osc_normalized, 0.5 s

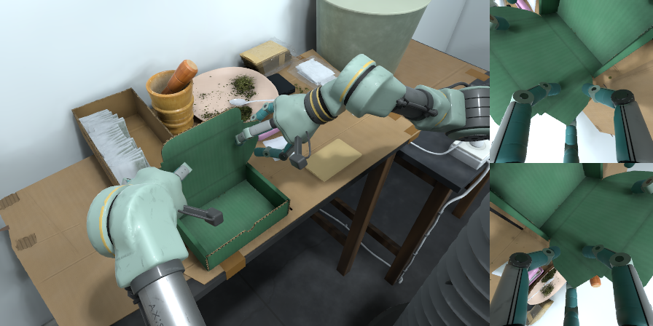R 583 196 129, 63 39 -67, 64 21 74, 40, tips 0 -28 147, 24 14 147, -24 14 147. L 586 391 128, 63 -41 -67, -64 23 -74, 39, tips 0 28 147, 24 -14 147, -24 -14 147. Base. Camera 179 539 619, 54 -43 -72, -64 -77 -2

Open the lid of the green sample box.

[-0.037, 0.026, -0.032, 0.343, 0.211, -0.336, 0.44, 0.000, 0.000, 0.000, 0.000, 0.000, 0.000, 0.000, 0.000, 0.000, -0.037, -0.026, -0.030, -0.340, 0.229, 0.338, 0.44, 0.000, 0.000, 0.000, 0.006, -0.002, -0.001, 0.000, 0.000, 0.000, 0.000, 0.000, 0.000]
